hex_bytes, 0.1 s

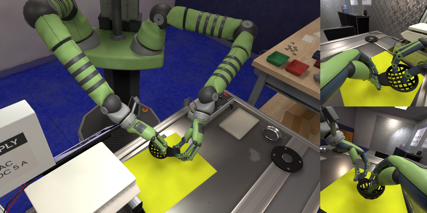R 54 742 554, 47 89 0, 65 -34 -67, 21, tips 14 23 147, 23 59 144, 6 59 144. L 132 766 560, -54 83 -15, -27 -1 96, 29, tips 15 -18 147, 23 -60 144, 7 -64 145. Camera 1625, 6 68 73, 100 -8 0

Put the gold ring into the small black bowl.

8048077D9800800800D14800800800800800800800800800800800800800800800E228008008007FA7F17FC7F68057F3
